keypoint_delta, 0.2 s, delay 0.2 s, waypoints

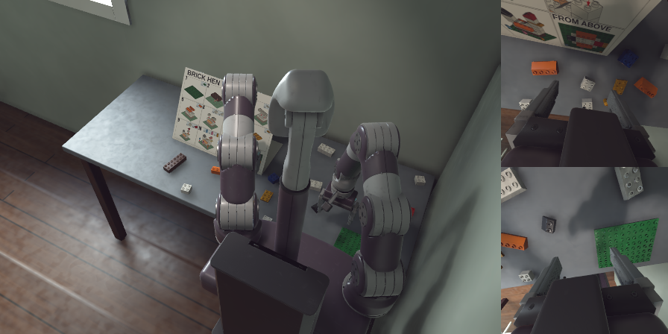R 283 1152 806, 0 100 0, 88 0 -48, 94. L -23 1152 1021, 0 100 0, 88 0 -48, 94. Base. Camera 1252, 0 75 66, 100 0 0

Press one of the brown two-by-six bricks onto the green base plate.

B523548550
